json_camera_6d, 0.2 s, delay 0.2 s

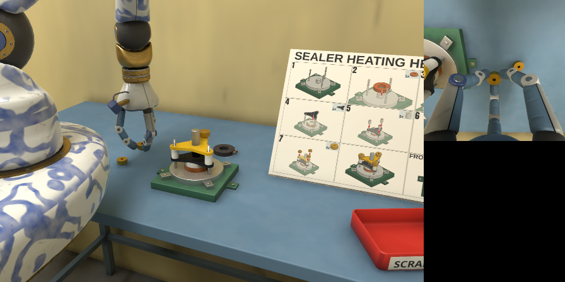R -164 5 855, 0 92 39, -63 -30 72, 20, tips 0 -17 146, 15 9 146, -16 9 146. Base. Camera 404, 0 -92 -39
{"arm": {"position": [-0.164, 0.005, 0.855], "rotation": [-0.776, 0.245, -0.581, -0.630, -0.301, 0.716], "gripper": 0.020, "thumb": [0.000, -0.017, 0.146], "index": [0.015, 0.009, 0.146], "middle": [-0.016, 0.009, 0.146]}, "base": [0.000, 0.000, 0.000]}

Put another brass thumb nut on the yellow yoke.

{"arm": {"position": [-0.111, -0.035, 0.793], "rotation": [-0.543, 0.328, -0.773, -0.840, -0.209, 0.502], "gripper": 0.005, "thumb": [0.000, -0.009, 0.143], "index": [0.005, 0.004, 0.141], "middle": [-0.006, 0.004, 0.141]}, "base": [0.000, 0.000, 0.000]}
